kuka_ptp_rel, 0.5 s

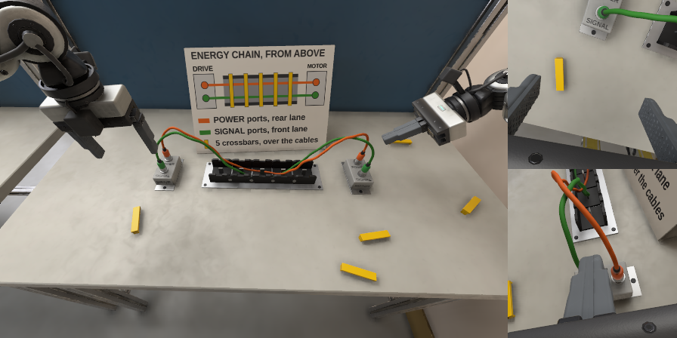R joints 54 54 -45 59 -63 93 -89, 500 -325 153, 1 79 -62, 100 -2 0, 0. L joints 82 61 -74 114 -91 96 57, 412 252 203, 7 -4 -100, 8 -100 4, 96. Torso joints 484. Base. Head 0 50. Camera 117 0 492, 64 0 -77, 0 -100 0

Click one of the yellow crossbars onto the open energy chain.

R: PTP_REL {A1 0.62, A2 0.59, A3 -2.29, A4 -0.28, A5 1.73, A6 -1.06, A7 -1.32}
L: PTP_REL {A1 -4.93, A2 8.05, A3 -3.40, A4 0.06, A5 3.64, A6 -5.80, A7 32.84}
SET_torso({t1 1.8})
